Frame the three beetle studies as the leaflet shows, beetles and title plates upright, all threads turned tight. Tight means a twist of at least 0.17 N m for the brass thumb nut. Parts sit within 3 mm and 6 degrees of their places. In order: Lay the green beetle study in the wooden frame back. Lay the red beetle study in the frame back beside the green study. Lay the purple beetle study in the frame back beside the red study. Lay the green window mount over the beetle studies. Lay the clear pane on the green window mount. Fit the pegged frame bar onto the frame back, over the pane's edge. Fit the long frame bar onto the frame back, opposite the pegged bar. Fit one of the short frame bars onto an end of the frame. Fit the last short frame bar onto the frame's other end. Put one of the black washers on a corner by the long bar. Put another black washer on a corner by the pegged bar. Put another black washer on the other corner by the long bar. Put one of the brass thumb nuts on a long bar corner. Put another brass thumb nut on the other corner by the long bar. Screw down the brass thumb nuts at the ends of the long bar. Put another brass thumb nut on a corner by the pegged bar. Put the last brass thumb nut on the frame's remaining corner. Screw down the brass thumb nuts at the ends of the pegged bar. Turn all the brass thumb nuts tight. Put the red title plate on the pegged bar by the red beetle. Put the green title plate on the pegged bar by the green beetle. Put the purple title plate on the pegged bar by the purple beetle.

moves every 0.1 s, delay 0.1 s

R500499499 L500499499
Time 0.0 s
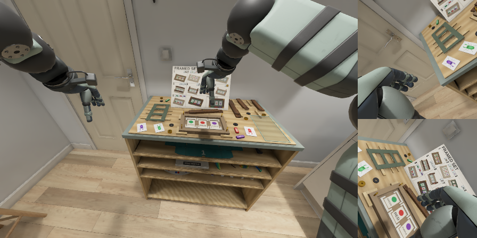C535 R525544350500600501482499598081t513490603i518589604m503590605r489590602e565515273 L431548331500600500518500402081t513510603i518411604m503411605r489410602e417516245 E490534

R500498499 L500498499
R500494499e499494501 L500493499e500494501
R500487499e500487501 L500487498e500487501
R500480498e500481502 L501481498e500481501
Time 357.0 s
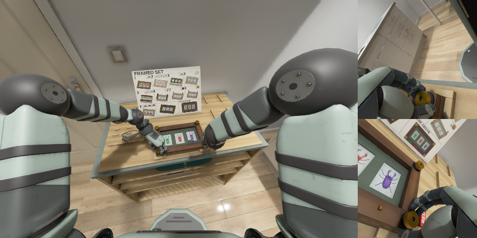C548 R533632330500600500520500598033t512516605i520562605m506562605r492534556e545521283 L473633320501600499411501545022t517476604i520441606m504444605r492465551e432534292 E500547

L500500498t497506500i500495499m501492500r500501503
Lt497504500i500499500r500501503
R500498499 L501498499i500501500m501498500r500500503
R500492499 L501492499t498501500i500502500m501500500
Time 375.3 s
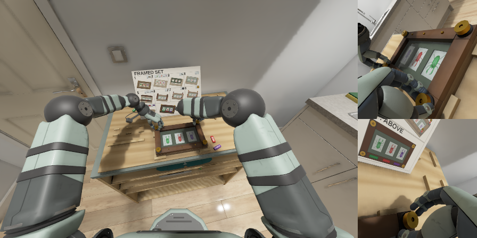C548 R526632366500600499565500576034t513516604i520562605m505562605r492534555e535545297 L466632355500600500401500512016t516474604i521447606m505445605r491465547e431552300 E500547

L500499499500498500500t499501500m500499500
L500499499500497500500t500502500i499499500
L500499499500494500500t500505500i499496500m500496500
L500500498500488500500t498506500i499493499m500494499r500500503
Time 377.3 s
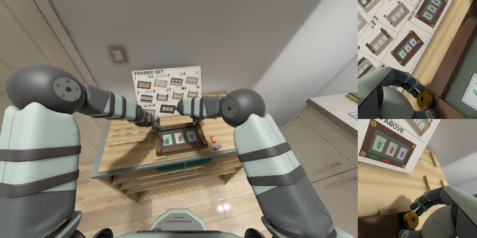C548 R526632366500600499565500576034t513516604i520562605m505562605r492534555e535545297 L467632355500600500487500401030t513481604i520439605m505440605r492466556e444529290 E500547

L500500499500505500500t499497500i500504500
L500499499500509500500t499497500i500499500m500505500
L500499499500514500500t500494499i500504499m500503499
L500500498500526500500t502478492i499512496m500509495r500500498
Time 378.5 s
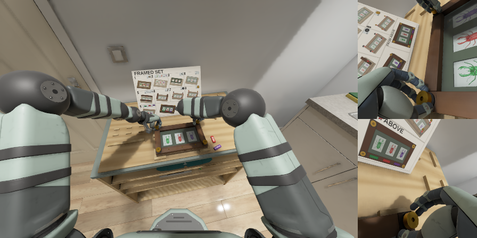C548 R526632365500600499565500576034t513516604i520562605m505562605r492534555e535545297 L466632355500600500440500420012t515472603i525448605m503449604r492466551e434532291 E500547

L501499498500524500500t498477490i493512496m502510496r500499498
L501499498500510500500t497479491m501509496r500499498
L502499497t494482493i496513496m501507497r500499498
Lt493484494i497512496m501506497
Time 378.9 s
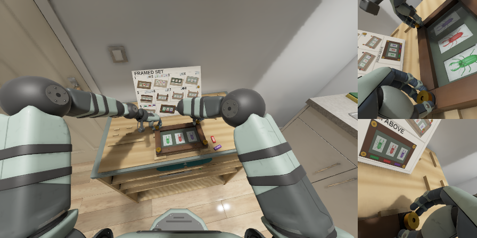C548 R526632365500600499565500576034t513516604i520562605m505562605r492534555e536545296 L466632355500600500421501438014t518473603i522444606m504449604r492465548e432535292 E500547

L502499497500503500500t493486495m501505498r500499499
L502499497499518500500t493486495
L501499497499531500500t493484494m501507497
L500499497500524500500t494481492i497513495m501509496
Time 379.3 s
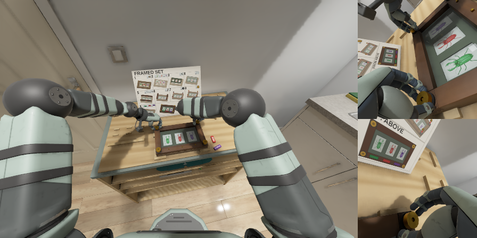C548 R526632365500600499565500576034t513516604i520562605m505562605r492534555e535545296 L466632355500600500416501446015t516473604i521445605m504447605r491464547e431537293 E500547

L501499497500510500500t495480491i497514495m501510495
L501499497t495478491i497515495m501511495
Lt495476489i496517494m501512495
L501499497500503501500t495474488i496518493m501513494
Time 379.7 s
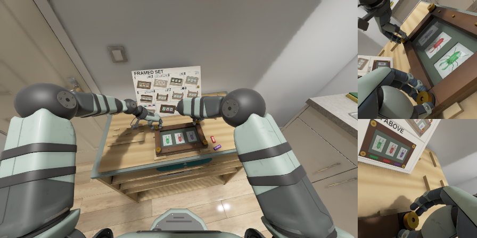C548 R526632365500600499565500576034t513516604i520562605m505562605r492534555e535545296 L466632355501600500406501466015t516473604i521445605m504448605r491464547e430540295 E500547

L501499497499518500500t495475488m501512494
L501499497499531500500t494476489i497517494m501512495
L500499497500525500500m501511495
Lt492477490
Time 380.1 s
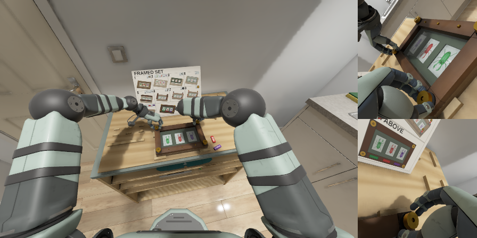C548 R526632365500600499565500576034t513516604i520562605m505562605r492534555e535545296 L466632355501600500400501492014t517473603i521444605m504448604r491464547e430545297 E500547

Lt491478490m501509496
Li497517494
L501499496499503501500t490479491
L501499496499518500500i497516494
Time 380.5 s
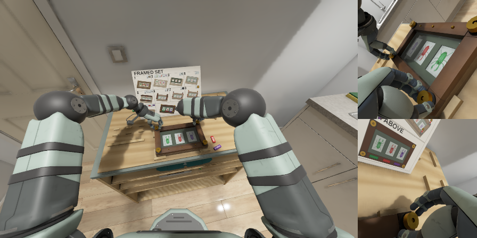C548 R526632365500600499565500576034t513516604i520562605m505562605r492534555e535545296 L466632355501600501400501496014t518473603i520444606m504448604r491464547e430547298 E500547

L501499496499531500500
L500500496500525500500t489479491m501507497
L500500495t494479491i497520494m501508497
Lt502485494i498520493m500505498
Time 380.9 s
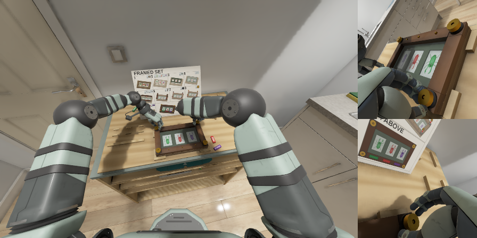C548 R526632365500600499565501576034t513516604i520562605m505562605r492534555e535545295 L467632355501600501404501527005t504466601i520444605m505453603r491464547e431556300 E500547

Lt507492498i498517495m500503499
L496499494499500501500t511493498i498512496m500504498
L496499494t510499501i498507498m500499499r500500502
L496499493499499501500t507511504i499498500m500491501r500501504
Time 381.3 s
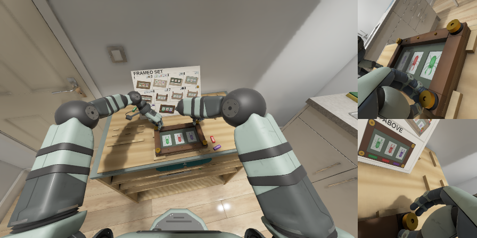C548 R526632365500600499565500576034t513516604i520562605m505562605r492534555e535544296 L467632355501600501404501528000t503462599i520447605m505454603r491464547e431557301 E500547

L496499493t506520505i500492500m500485502r500501504
Lt507522505i500492500m501485502r500502506
Lt511519503i500492500r500501505
Lt508509501i500497500m500496500
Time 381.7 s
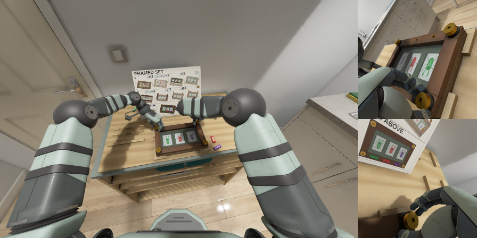C548 R526632365500600500565500576034t513516604i520562605m505562605r492534555e536545297 L466632354500600500404500528029t508480604i520439605m505439605r492466553e432556301 E500547

L502500500500499500500t504502500
Lt501498500i500501500m500501500
R501496499 L501495499
R500488498 L500488498
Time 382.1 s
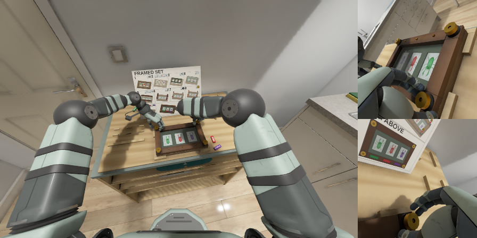C548 R526632365500600499565500576034t513516604i520562605m505562605r492534555e535545296 L466632354500600500404500527035t513485604i520438605m505437605r492466555e431556301 E500547

R501484495500495500500 L502484494500495500500
R503485490500487500500 L504485486500487500500
R505489484500477501500 L507489476500478501500
R506494479500468501500 L509494468500470501500
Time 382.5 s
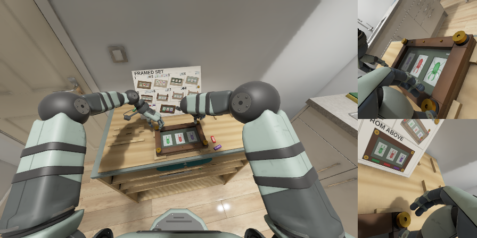C548 R527627363501600499555500584034t513516604i520562605m505562605r492534555e539539294 L467627351501600500401501515034t513484604i520438605m505438605r492466555e432548298 E500547

R507498475500463501500 L510498463500464501500
R507500472500459501500 L510500459500459500500
R506501471500456501500 L509501457500457500500
R506500471500455501500e555496488 L509501457500457501500
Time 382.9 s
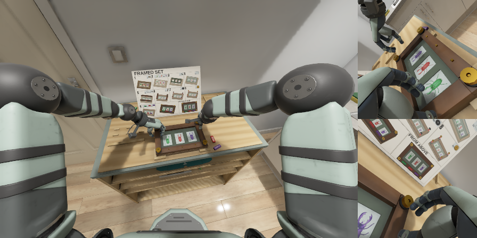C548 R529626353500600500503500600034t513516604i520562605m505562605r492534555e555529289 L471626336500600500408500461034t513484604i520438605m505438605r492466555e434528288 E500547

R507500471500454501500 L510501460500461501500
R507501471500454501500 L508500469501470501500
R507501471500454501500 L505500479501479500500
R505500473500456501500 L502500489500489500500
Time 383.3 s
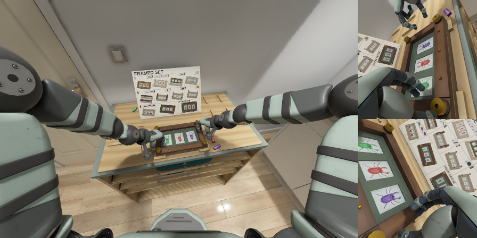C548 R531626342500600500441500581034t513516604i520562605m505562605r492534555e576528284 L474626322499600500438500421034t513484604i520438605m505438605r492466555e442516278 E500547

R504500475500459500500
R503500480500468500500
R502499486500478500500
R501499492500489500500
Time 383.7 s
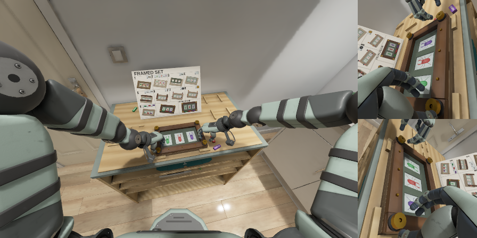C548 R533627332500600500408500540034t513516604i520562605m505562605r492534555e584530281 L475627320500600500443500418034t513484604i520438605m505438605r492466555e446515276 E500547

hold
hold
hold
R500506499t500501500 L500505498t500499500
R500512499 L500511497
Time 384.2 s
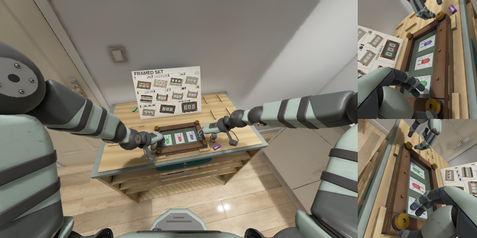C548 R534627331500600500406500535034t513516604i520562605m505562605r492534555e585530281 L475627320500600500443500418034t513484604i520438605m505438605r492466555e446515276 E500547

R500514499 L500513498
R500512500 L499511499
R500507499 L499507499
hold
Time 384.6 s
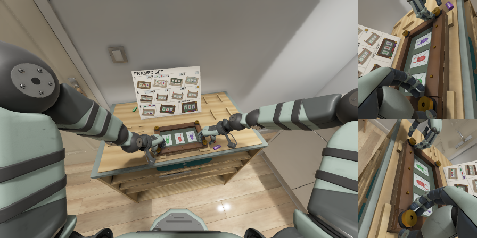C548 R534632331500600500406500535033t513517604i520562605m505562605r492534555e584533284 L475631320499600500443500418033t513483605i520438605m505438605r492466555e446518280 E500547

hold
hold
hold
hold
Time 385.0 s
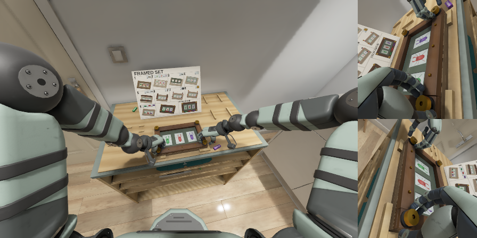C548 R534632331500600500406500535033t513517604i520562605m505562605r492534555e584533284 L475632320500600500443500418033t513483605i520438605m505438605r492466555e446519281 E500547

R498499499t500503500i500497500m500497500 L499500499t499497500i500504500m500504500
R497498499500501499500t500507500i500493500m500493500 L498499498500501499500t499493500i500506500m500507500
R497498498500503499500t500510500i500490500m500490500 L497499498500503499500t500493500m500505500
R498498498500505500500t500504500i500495500m500495500 L497499499500505499500i500506500m500505500
R499499498500508500500t500504500i499500500m500495500 L498500499500509500500t500496500i500506500m500505500
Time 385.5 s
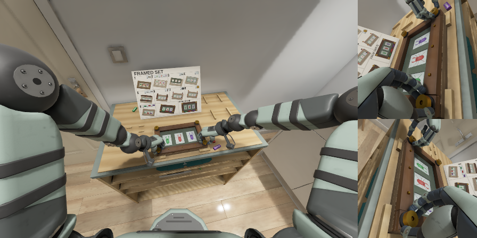C548 R533632331500600500407501537022t513522605i520557605m505557605r492534555e584533284 L474632320500600500441500419023t512478605i520443605m505443605r492466555e444519281 E500547

R499499499500514500500t501507498i499496499m500497499 L500500499500514500500t500493498i499504499m500504499
R499499499500526499500t503523491i498488496m499490495r500500498 L500500499500526500500t501480493i498509497m499509496r500500498
R499499498501535499500t505535482i498481493m499483491 L499500499500534500500t503468485i498513494m499514492
R499499499501525500500t506535482i497481493m499482491r500500497 L499499499500525499500i498514494r500500497
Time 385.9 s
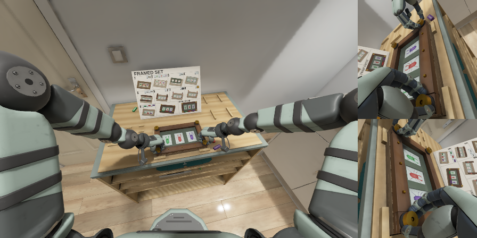C548 R533632331500600499421501562017t511525604i520554605m505555605r492534555e583531283 L474632320500600500421500439017t516475604i519447605m505446605r492466554e438521282 E500547

Rt507531485i497484494 L499499500500511499500t499469484i498515494m500515493
Rt509527488i497488496m499484493r500500498 Lt497470484i498516493m500516492r500500498
Rt510528488r500500498 Lt495470484r500500498
R501499500500503500500t510526489i498488496m498486494r500500498 L501498499500502500500t494473486i498515494m500514493r500500498
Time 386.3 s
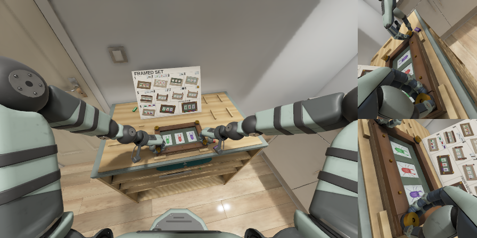C548 R533632331500600500432500573016t509526604i520553605m506555605r492534552e582529282 L474632320501600500412500453013t520472603i520448604m504447604r492466552e435523284 E500547

R500499500500518499500t509523491i498490496m498487495r500500498e492497502 L501498499500517500500t493474487i497512495r500500498
R500499500500531499500t509520493i498491497m498488496r500500498 L500498500500531500500t493476489i497511496m501513494r500500498
R499499500500524500500t509518493r500500498 L499498500500525500500t492478490i498510497r500499498
R500499500501510500500t510518494i498493498r500501498 Lt491479490m502512494r500499498
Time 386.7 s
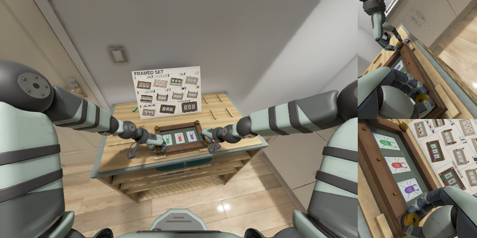C548 R533632331500600500454500589015t508526604i520552605m504555605r492534550e579528283 L474632320500600499402500479012t519472603i520448604m502447604r492466549e434525286 E500547

Rt511517494m500489495 Lt490480491m502512495
R502499500500501500500t512518494r500501499 Lt489481491i498510496m502511495r500499499
Rt512519494r500501499 Lr500499499
Rt512520493i498492497m500488495 Lt488482492i498509497m502511495
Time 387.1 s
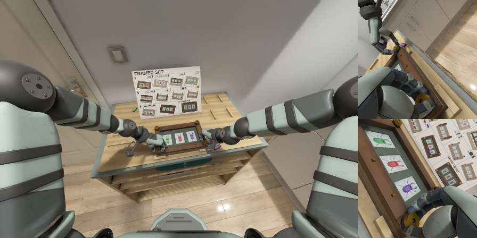C548 R533632331500600500458500591016t509525604i521552605m504555605r492535548e577527283 L474632320500600500402500482013t518472603i520448605m503446605r492465548e434525286 E500547

Rt512522492r500501499 Lt488480491m502512495
Lt489477489i498510496m501514493
Rt512522492 L501498498t490476489
Ri497492497m500487494 L501498501t493477489i499506497m499515493
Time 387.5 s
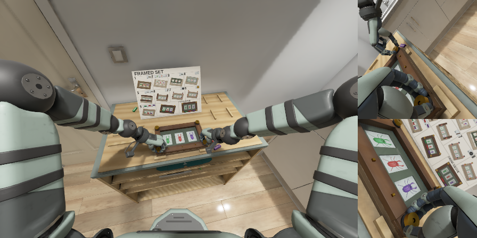C548 R533632331500600500458500591015t509526604i521552605m505555605r492536547e577527283 L474632319500600499402500482012t514473603i520451603m505445605r492464547e434525286 E500547

Li499504499
Rt513521492
Lt495476489i499505499m500516493
hold
R501499500500510500500 L500498503501510500500t494477489i499504498m500515493
R501500500500527500500 L500498503501526500500t494478490m499514494
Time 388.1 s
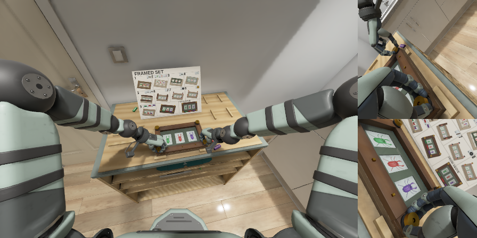C548 R533632331500600500457500590015t510525604i521552605m505555605r492536547e577527283 L474632319500600499402500482012t513473603i519452604m506445605r492464547e435525286 E500547

R501499501500530499500 L500498503501529499500t493480491i500502499m498513494
R502500501500518499500i498492497m499485493 L499498504501518499500
Rt494513495m500488495 Lt492482492
R505500497500502500500i499494498m500489496 Lt501480491i499506498m499516494
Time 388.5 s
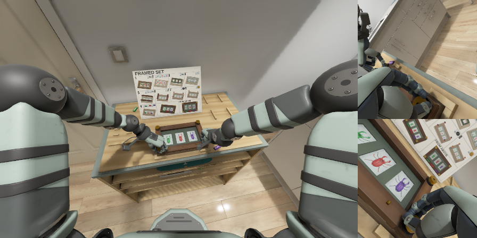C548 R532632332500600500485500599002t523537601i519547603m505555605r492536547e566525285 L474632319501600499401501511009t514470603i519453603m506444605r492464547e437528289 E500547

Rt492504499 Lt501479491m499517494
Rt492502500i499494499m500491497 L502498504
R505500497t492499501i500496499m500492497
Rt494497502i500498500m500494498 L501498504501499501500t497487494i499503499m499514495
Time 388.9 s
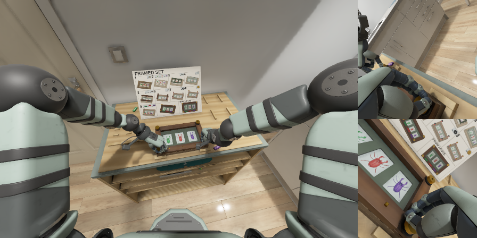C548 R532632332500600501488499599000t522541599i519548604m505552605r492536547e565524285 L474632319501600499401501514004t518465602i519455602m506444605r492464547e437528289 E500547

R506500497499499500500t492489503i500504500m500500499r500499503 L501498505501498501500t495499499i500495501m499506497r500501503
Rt491480504i501512501m500507500r500499504 Lt494513502i501486502m499497499r500500506
Rt490476505i501513501m500510500r500497506 L501498505t494518503i501484503m499494500r500502508
R505501496t489473505m500510500r500498506 Lt493519502i501484502m500494500
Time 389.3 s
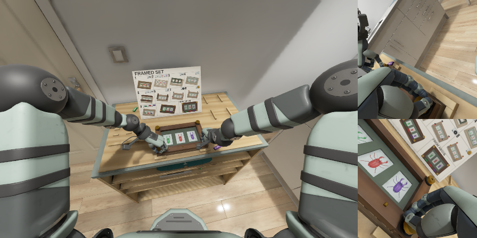C548 R532632332499600501487499599001t523539600i519551605m505554605r492535549e566524285 L474632319501600499401501513009t519468602i519451603m506443605r492465550e437528289 E500547

Rt487472504i500505500m500505500r500499505 Lt492515501i500492501
Rt485471503 Lt498505500i500498500
Rt484470502r500501501 Lt500499500
Rt486480499
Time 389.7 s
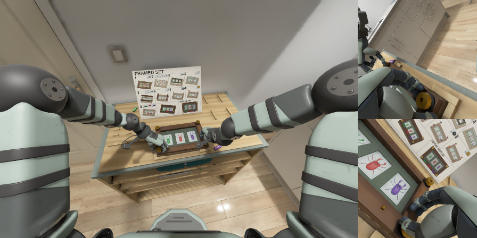C548 R533632331500600500488500599029t518521604i520562605m506563605r492533555e567524284 L474632320501600499401501513038t511487605i520436605m505437605r492466555e437528288 E500547

Rt500503500 L502499498i500501500m500501500
Rt505511501
Rt506513501
hold
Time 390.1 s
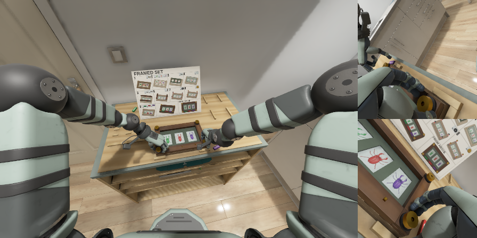C548 R533632331500600500487500599041t509509604i520562605m506562605r492534555e566524284 L474632320500600500401500512034t512484605i520438605m506438605r492466555e436528289 E500547

hold
L500500499t500498500i500502500m500502500
L499500499501501500500t500495500i500506500m500505500
Rt501500500 L498500500501503500500t500491500m500505500
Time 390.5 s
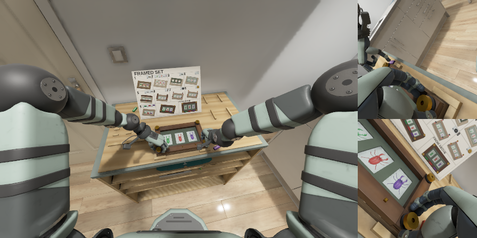C548 R533632331500600500487500599033t512516605i520562605m506562605r492534555e566524284 L474632320500600500401500513032t512483605i520439605m505439605r492466555e436528289 E500547

L499500500500505500500t500495500i500505500m500505500
L500500499500509500500t500495500i500506500m500505500
L500500499500514500500t500501500m500505500
L501500499500526500500t501486496i499507498m500506498r500500499
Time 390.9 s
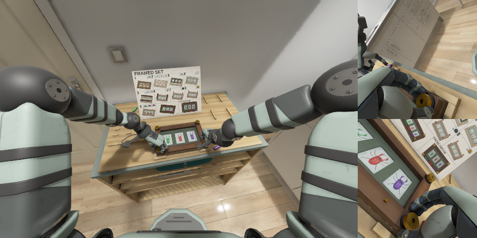C548 R533632331500600500487500599033t513516605i520562605m506562605r492534555e566524284 L474632320500600500403500523020t513477605i520445606m505444606r492466555e437529290 E500547

L501500500500534500500t503471488i498512495m499512494r500500497
L500500500500525500500t504463481i498517492m499515491
L500499499500510500500t502466483i498517493m499514493
L500499498500502500500t501465482i497519492m500515493r500500498
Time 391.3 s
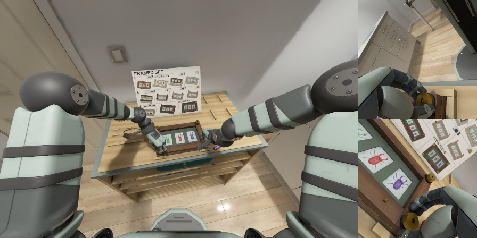C548 R533632331500600500487500599033t513516605i520562605m506562605r492534555e566524284 L474632320500600500417500556015t516474604i521446605m504447604r492466553e441533293 E500547

Li496518493r500500498
L501499498500503500500t500469484i496517493m501515493r500500498
L501499498500517500500t499471486i497515494m500513494r500500498
L500499498500530500500t498473488i497514495m500512495r500500498
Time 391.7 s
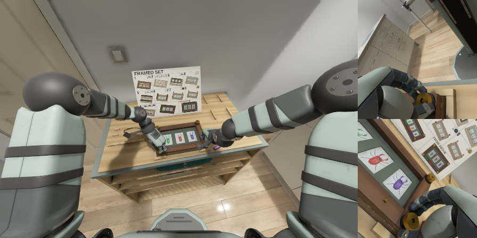C548 R533632331500600500487500599033t513516605i520562605m506562605r492534555e566524284 L474632320500600500418500557015t516474604i521447605m505447604r492466551e442534293 E500547

L500499498500524500500t496475490i498513496m500510496r500499498
L500499498500511500500t494477491r500499498
Lt492478491i498513496m501507497
Lt490480492i497512496m501506498r500499499
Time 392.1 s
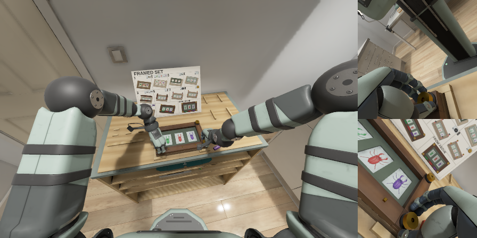C548 R533632331500600500487500599033t513516605i520562605m506562605r492534555e565524284 L474632320500600500438500579014t519474604i521446605m504448604r492465549e447537295 E500547

Lt495486495i498508497m501504498
L499500497500499500500t497495499i499503499m500502499
Lt501500500i501500500m500501500r500501501
Li501499501m500500499
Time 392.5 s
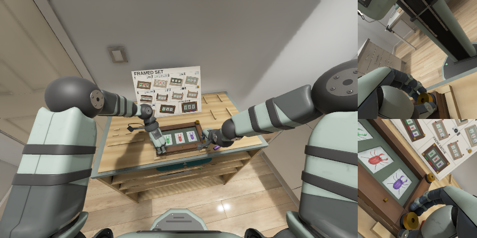C548 R533632331500600500487500599033t513516605i520562605m506562605r492534555e566524284 L474632320500600500438500579016t519475604i520446605m504447605r492465548e447537295 E500547

L499500499t500500499i501498500m500500499
L499500499i500498500m500500499
Lt500502500i500496500m500498500
Lt498507500i500493500m500493500r500500502
Lt495509501m501490501r500500504
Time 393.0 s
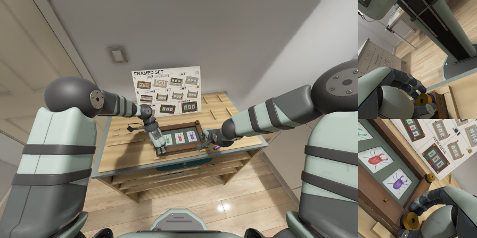C548 R533632331500600500487500599033t513516605i520562605m506562605r492534555e566524284 L474632320500600500438500578021t519477604i521443606m504445604r492466549e447537295 E500547

L499499499t495506501i499496500m501493501r500501505
L498500500t496502500m501498501r500500504
L498500500t497500500r500500503
Lr500500502
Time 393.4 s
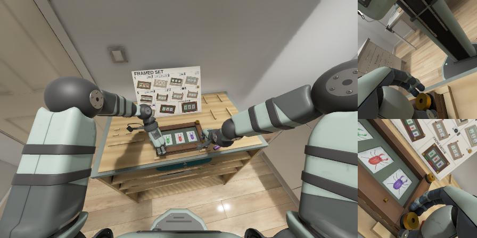C548 R533632331500600500487500599033t513516605i520562605m506562605r492534555e566524284 L473632321500600500438500578034t514484605i520438606m505437605r492466554e447537295 E500547

hold
hold
R500492499 L500492499
R501485499500498500500 L499486500500498500500
R503483501500491500500 L493483501500492500500
